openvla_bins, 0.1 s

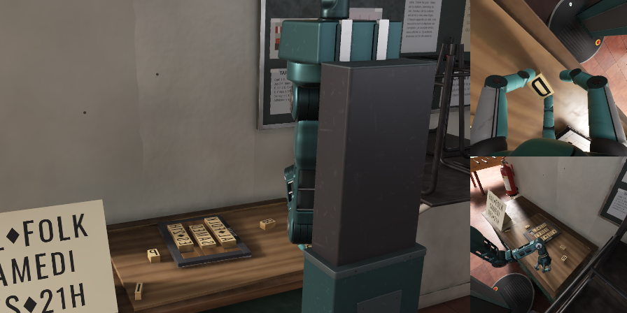R 247 281 1584, 2 100 6, -80 5 -60, 50, tips 0 -35 153, 26 15 151, -31 18 153. Base. Camera 765, 1 -96 -28

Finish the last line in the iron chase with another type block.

123 120 126 127 129 127 61 128 128 128 128 128 128 128 128 128 128 128 128
